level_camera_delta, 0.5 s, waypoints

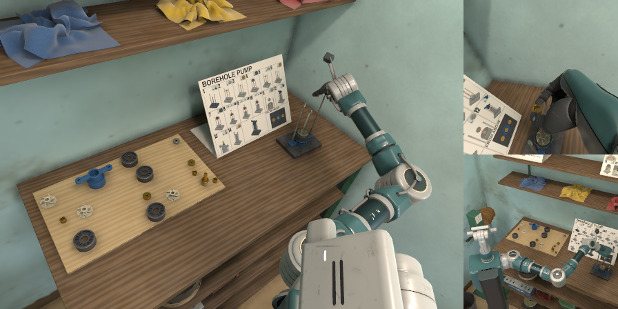R 391 621 930, -36 76 54, 83 -1 56, 5, tips 16 32 124, 16 60 126, 7 44 66, -10 42 59, -22 41 53. Base. Camera 886, 8 72 69, 99 -12 0

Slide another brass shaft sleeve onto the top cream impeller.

R502615500499500501495t501505499i501494499m500500500r500500500l501500500 B500500500
